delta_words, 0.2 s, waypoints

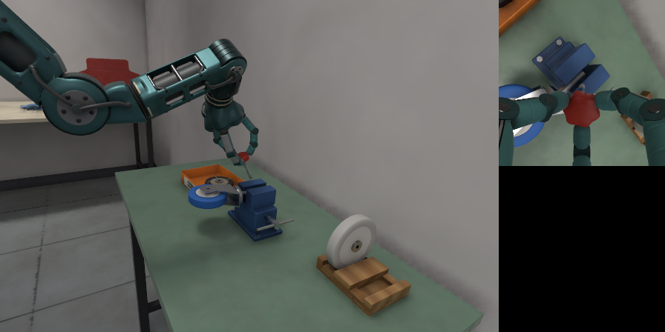R -6 233 682, 40 89 22, 75 -18 -63, 31, tips 0 -24 150, 20 12 151, -21 12 151. Base. Camera 446, 2 36 93, 100 -6 0

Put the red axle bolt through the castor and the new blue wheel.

R left 14 up 7 near 4 tipaway 1 cw 12 tipleft 4 close 15t500519491i474485484m528484483 B500500500
